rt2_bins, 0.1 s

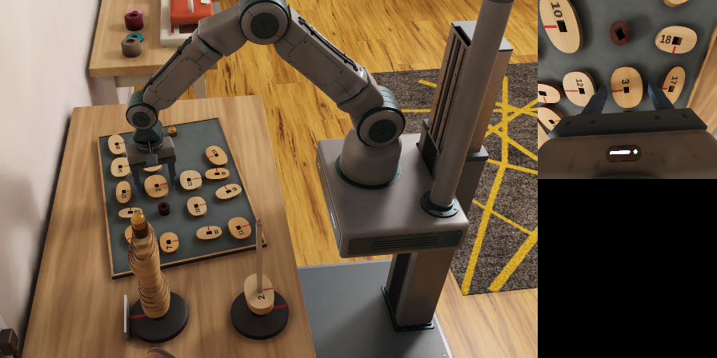R 597 -16 30, 0 1 -100, 97 23 0, 74. Base. Camera 438 1070 1014, -9 -73 -67, -99 11 1

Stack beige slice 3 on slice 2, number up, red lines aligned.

0 128 128 127 128 128 128 84 128 128 128
